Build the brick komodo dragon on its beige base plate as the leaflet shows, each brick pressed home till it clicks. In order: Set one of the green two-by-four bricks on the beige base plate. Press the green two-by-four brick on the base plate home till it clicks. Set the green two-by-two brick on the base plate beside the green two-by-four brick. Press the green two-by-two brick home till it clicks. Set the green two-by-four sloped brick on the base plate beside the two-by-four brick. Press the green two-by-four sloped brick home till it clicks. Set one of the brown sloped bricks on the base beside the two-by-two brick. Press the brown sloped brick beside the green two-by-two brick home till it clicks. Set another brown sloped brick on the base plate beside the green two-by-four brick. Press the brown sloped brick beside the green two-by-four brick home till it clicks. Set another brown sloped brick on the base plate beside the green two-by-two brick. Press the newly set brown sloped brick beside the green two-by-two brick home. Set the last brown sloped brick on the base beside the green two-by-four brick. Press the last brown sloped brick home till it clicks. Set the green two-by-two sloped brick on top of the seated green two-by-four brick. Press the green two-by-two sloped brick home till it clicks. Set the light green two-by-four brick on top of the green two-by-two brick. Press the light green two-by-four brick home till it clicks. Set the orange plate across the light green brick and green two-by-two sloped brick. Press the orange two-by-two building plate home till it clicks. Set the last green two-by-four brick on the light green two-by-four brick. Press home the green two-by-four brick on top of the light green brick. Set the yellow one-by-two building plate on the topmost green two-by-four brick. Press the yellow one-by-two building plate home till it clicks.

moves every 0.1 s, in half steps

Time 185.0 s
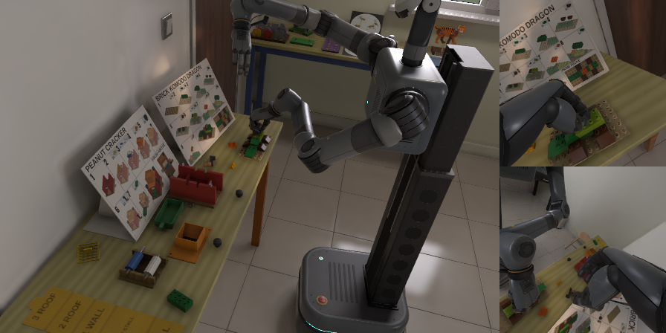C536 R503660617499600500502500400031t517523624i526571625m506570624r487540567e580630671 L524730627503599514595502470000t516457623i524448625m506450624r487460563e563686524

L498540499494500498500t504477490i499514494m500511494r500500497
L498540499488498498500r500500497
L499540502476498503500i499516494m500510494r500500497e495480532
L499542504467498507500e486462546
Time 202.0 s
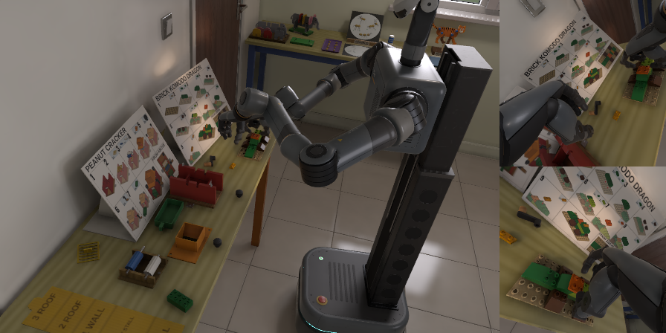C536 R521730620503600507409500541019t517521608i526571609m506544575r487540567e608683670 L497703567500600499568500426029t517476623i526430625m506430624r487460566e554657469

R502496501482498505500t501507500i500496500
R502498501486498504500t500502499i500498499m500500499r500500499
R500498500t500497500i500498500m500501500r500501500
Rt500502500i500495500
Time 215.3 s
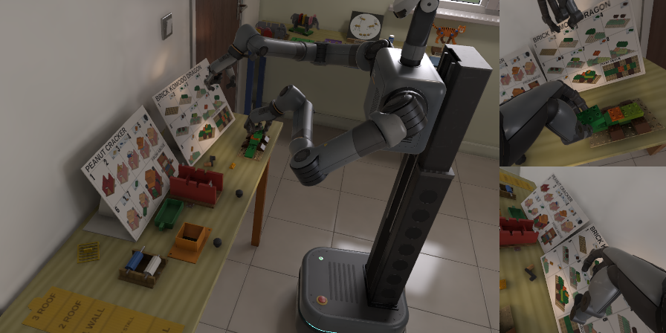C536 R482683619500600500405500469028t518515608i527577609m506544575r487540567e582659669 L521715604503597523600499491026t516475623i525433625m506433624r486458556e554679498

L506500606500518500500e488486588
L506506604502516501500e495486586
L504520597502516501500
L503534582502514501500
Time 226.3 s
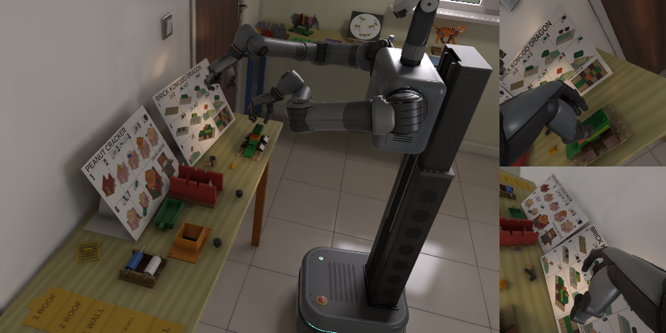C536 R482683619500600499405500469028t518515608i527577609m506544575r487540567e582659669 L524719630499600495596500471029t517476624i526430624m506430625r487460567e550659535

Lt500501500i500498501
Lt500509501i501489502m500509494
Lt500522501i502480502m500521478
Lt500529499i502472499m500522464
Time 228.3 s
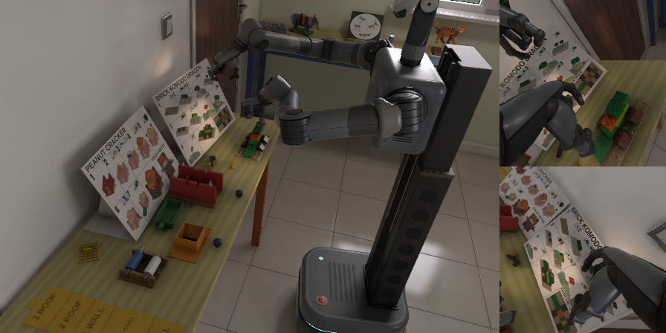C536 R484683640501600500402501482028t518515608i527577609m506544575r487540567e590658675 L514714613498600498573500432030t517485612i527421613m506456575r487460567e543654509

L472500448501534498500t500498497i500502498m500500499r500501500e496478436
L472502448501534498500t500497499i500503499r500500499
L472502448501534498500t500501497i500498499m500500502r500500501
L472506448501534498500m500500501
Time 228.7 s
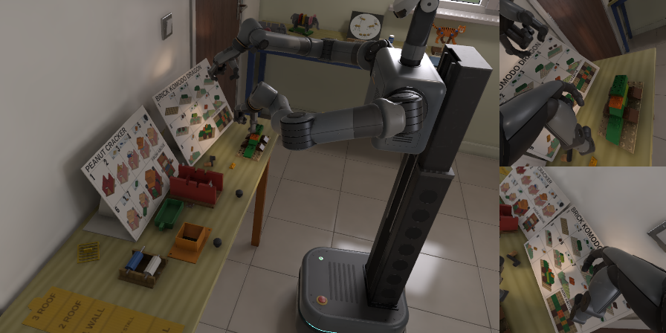C536 R484683640501600500402501482028t518515608i527577609m506544575r487540567e590658675 L508714602498600499553500415026t517483609i527425610m506456575r487460566e542649496

L471510450500536500500
L473514450500536500500
L473518450499534498500
L474526455499534498500
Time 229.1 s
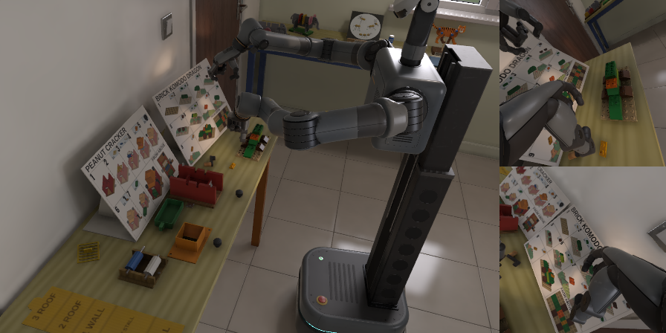C536 R484683640500600500402501482028t518515608i527577609m506544575r487540567e590658675 L503718591499600500529500404027t517484608i527424609m506456575r487460567e543645489

L475532457500534500500
L482542463500536500500
L484546470498536499500
L489552480499536498500
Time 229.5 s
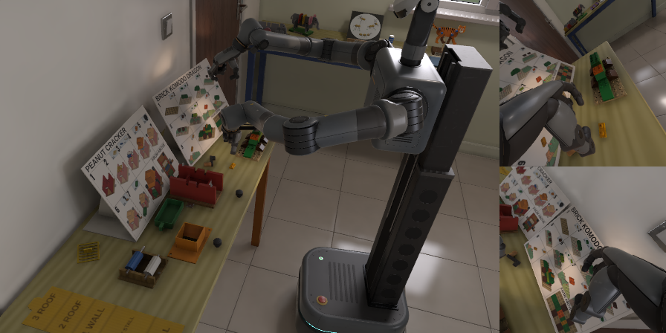C536 R484683640500600500402501482028t518515608i527577609m506544575r487540567e590658675 L498727584499600500502500400027t517484608i527424609m506456575r487460567e543649489

L491556487498536499500
L496552493498530499500
L499540496500522500500
L501524498500514500500
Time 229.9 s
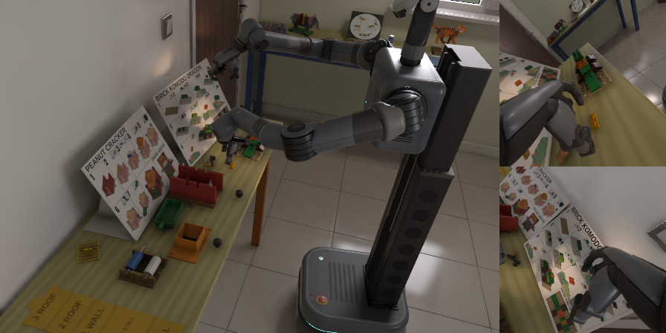C536 R484683640501600500402501482028t518515608i527577609m506544575r487540567e590658675 L498737582501600501482501402027t517484608i527424609m506456575r487460567e544658496

L501510498
hold
hold
hold
L500508500
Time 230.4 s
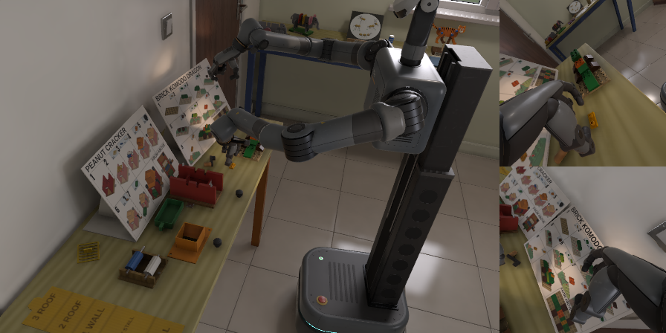C536 R484683640501600500402501482028t518515608i527577609m506544575r487540567e590658675 L498738582500600500481500402027t517484608i527424609m506456575r487460567e544659497

L502520501
L502528501
L500530500
L500526500e500508513
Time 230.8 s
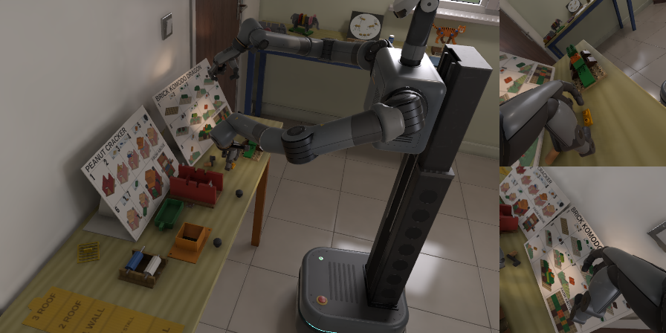C536 R484683640501600500402501482028t518515608i527577609m506544575r487540567e590658675 L498744582501600500481500402027t517484608i527424609m506456575r487460567e545662499

L500520500
L499512502
L502508501
hold
hold
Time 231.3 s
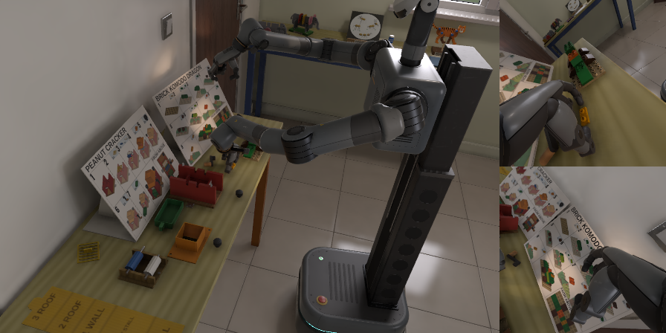C536 R484683640500600500402500482028t518515608i527577609m506544575r487540567e590658675 L498746583501600500481501402027t517484608i527424609m506456575r487460567e545663501

Lt500497500i500503500
Lt500495500i500505500
hold
Lt500497500i500504500
Lt500498500i500504501
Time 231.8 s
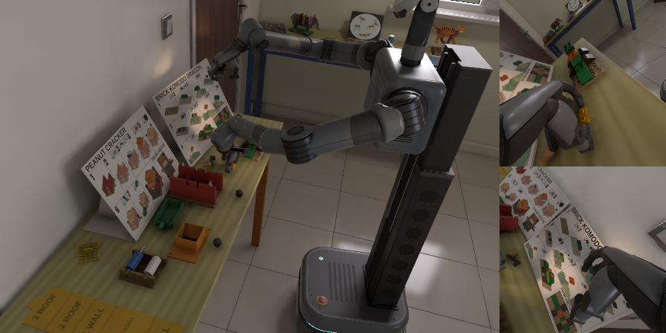C536 R484683640501600500402501482028t518515608i527577609m506544575r487540567e590658675 L498747583501600500481500402020t518479608i526429608m506456575r487460567e545663500

Lt500498500i500504501
L500502500t500498500i500505500
Lt500497500i500505500
Lt500500499i500501500
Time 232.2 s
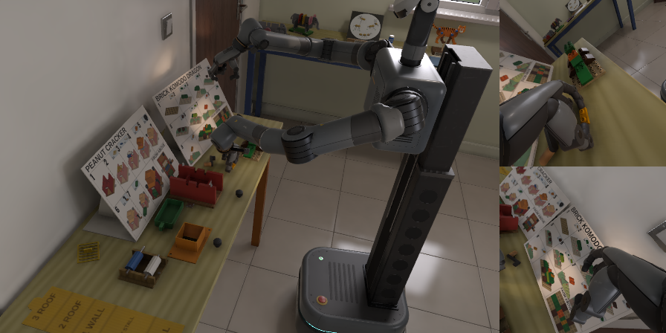C536 R484683640500600500402500482028t518515608i527577609m506544575r487540567e590658675 L498746583501600500481501402015t517477608i526434609m506456575r487460567e545663501

Lt500498499i500502499m500500498r500500498
Lt501495499i500505498m500500497r500500497
Lt501494499m500500497r500500497
Lt500493499i499507498m500500497r500500497
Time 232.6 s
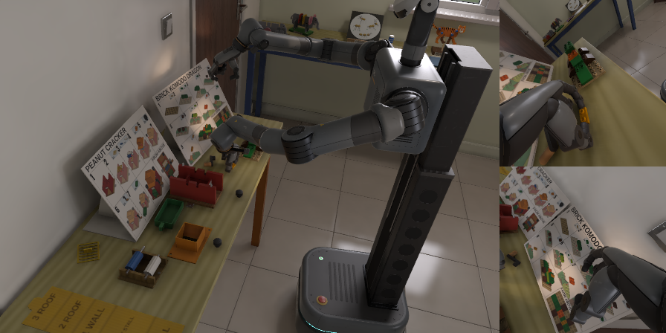C536 R484683640500600500402501482028t518515608i527577609m506544575r487540567e590658675 L498746582501600500481500402014t518476607i526434609m506456572r487460564e545663501

Lm500500497r500500497
R500500500 Lm500500497r500500497
Lt501494498m500500497r500500497
hold
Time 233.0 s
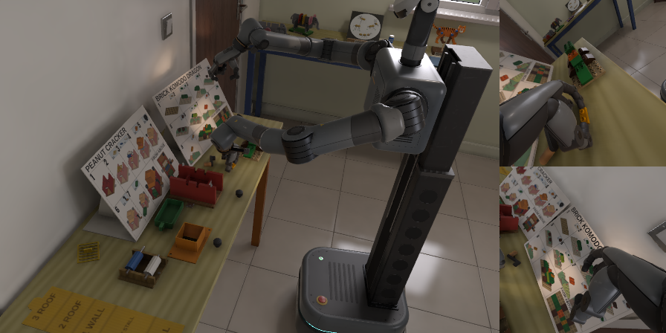C536 R484683640500600500402500482028t518515608i527577609m506544575r487540567e590658675 L498746582500600500481500402014t517475608i526434609m506456568r487460560e545663500

L500502500m500500497r500499497
L500496500
L500490500500498500500m500500497
L499482502m500499498r500499499
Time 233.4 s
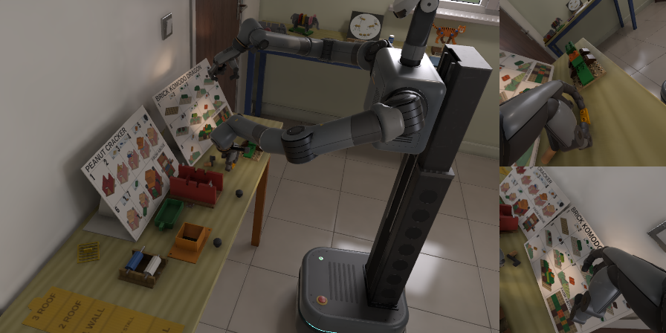C536 R484683640501600500402501482028t518515608i527577609m506544575r487540567e590658675 L498745582501600500482500402014t517475608i526434609m506456565r487459557e545662500

L503474505500494500500
L505466512500482500500
L511462520500470500500
L515464527500464500500
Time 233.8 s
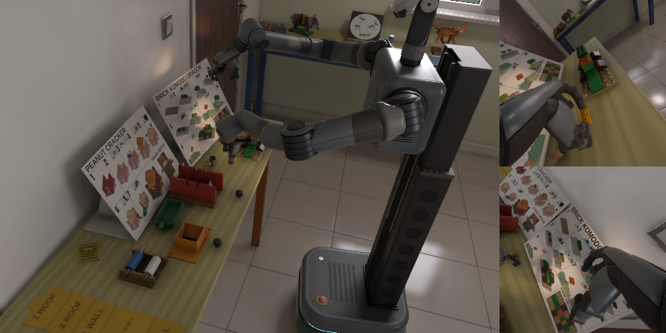C536 R484683640501600500402501482028t518515608i527577609m506544575r487540567e590658675 L499738586500600500498500400014t517475608i526434609m506455564r487458557e544657496

L517468532501462498500e490454493
L519472535501462498500e492460498
L521474535501462498500e493468504
Re503494503 L522478538502462499500e496488505
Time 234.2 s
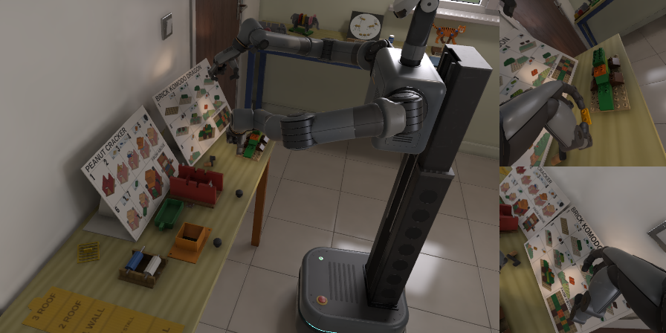C536 R484683640501600500402501482028t518515608i527577609m506544575r487540567e590658675 L503732593501600499526499404014t517475608i526434609m506455564r487458557e542649495

L522478540502462499500
L522480540501462498500
L522480540502462499500
L520482539502462501500
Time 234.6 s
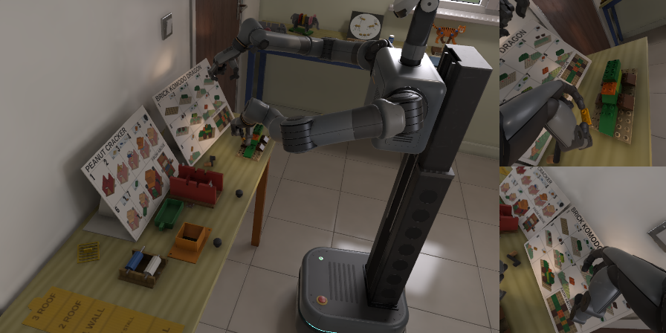C536 R484683640501600500402501482028t518515608i527577609m506544575r487540567e590657675 L508727602502600501552499415014t517475608i526434609m506455564r487458557e543652497

L522484540500462500500
L521482542500462500500
L522484540502462501500e501514540
L520484539502462501500e501512544
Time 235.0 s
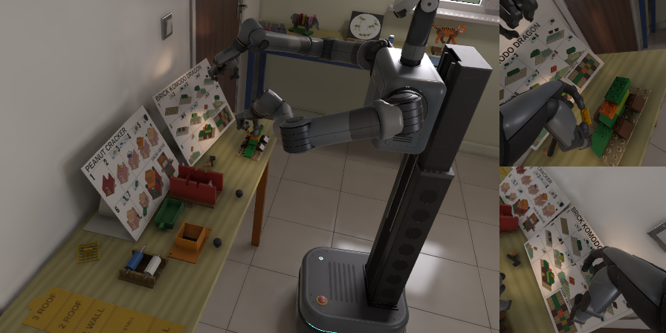C536 R484683640501600500402501482028t518515608i527577609m506544575r487540567e590657675 L512724610502600501575499433014t517475608i526434609m506455564r487458557e543657504

L522486540500462500500
L521488542501462498500
L523488542502464501500
L523490542502464501500
